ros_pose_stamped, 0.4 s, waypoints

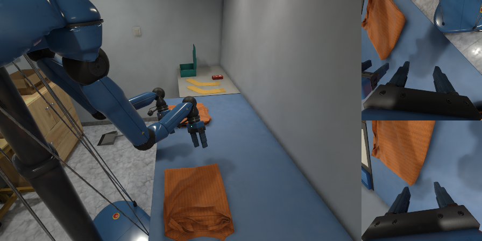R 484 -294 885, -20 -46 -86, 15 86 -50, 62. L 462 -85 891, -19 -47 -86, 15 85 -50, 62. Base. Camera -125 -753 1528, 61 59 -54, 67 -74 -6
right_pose: {position: {x: 0.4839, y: -0.2938, z: 0.8854}, orientation: {x: -0.098, y: -0.960, z: 0.250, w: 0.077}}
right_gripper: {position: 0.0618}
left_pose: {position: {x: 0.4619, y: -0.0852, z: 0.8910}, orientation: {x: -0.100, y: -0.960, z: 0.253, w: 0.073}}
left_gripper: {position: 0.0616}
base: {forward: 0.0000, left: 0.0000, turn_left: 0.000}

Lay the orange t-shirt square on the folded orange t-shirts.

right_pose: {position: {x: 0.5028, y: -0.3341, z: 0.8720}, orientation: {x: -0.317, y: -0.889, z: 0.307, w: 0.122}}
left_pose: {position: {x: 0.3723, y: -0.1754, z: 0.8741}, orientation: {x: -0.318, y: -0.889, z: 0.307, w: 0.123}}
